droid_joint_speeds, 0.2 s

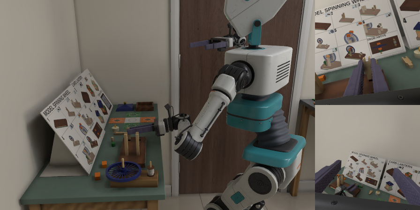R joints 48 36 -10 144 -101 65 19, 361 -23 1191, 41 91 -7, 91 -41 -2, 128. L joints 11 46 -50 119 -45 -96 -95, 480 381 830, 74 65 -15, 64 -76 -12, 17. Torso joints 288. Base. Camera -414 1242 1354, 61 -73 -31, -77 -64 -2

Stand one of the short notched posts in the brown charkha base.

[0.00, 0.00, 0.00, 0.00, 0.00, 0.00, 0.00, 0.00, 0.01, -0.05, 0.01, -0.06, 0.03, -0.01, 0.01, 1.00, 0.000, 0.000, 0.000, 0.00]
